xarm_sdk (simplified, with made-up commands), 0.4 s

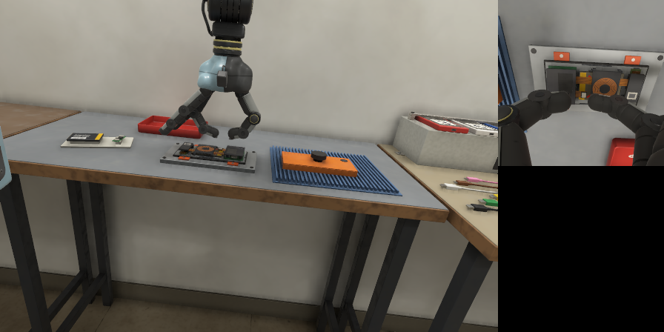R 521 -368 58, 0 -1 -100, 25 97 -1, 20, tips 0 -24 157, 30 124 157, 0 19 160, -30 120 161. Camera -128 -285 254, 90 -21 -37, -19 -98 10
arm.set_servo_cartesian([520.6, -367.7, 58.4, -179.5, 0.0, 165.7])
arm.set_gripper_position(111)
arm.move_thumb(0.0, -24.3, 157.2)
arm.move_index(30.3, 124.2, 157.5)
arm.move_middle(0.0, 18.9, 159.5)
arm.move_ring(-30.3, 120.4, 160.8)

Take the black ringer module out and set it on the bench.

arm.set_servo_cartesian([539.2, -289.6, 42.2, -179.8, -0.1, 165.8])
arm.set_gripper_position(113)
arm.move_thumb(0.0, -23.0, 157.5)
arm.move_index(30.3, 125.2, 156.4)
arm.move_middle(0.0, 20.7, 160.1)
arm.move_ring(-30.3, 124.8, 157.0)
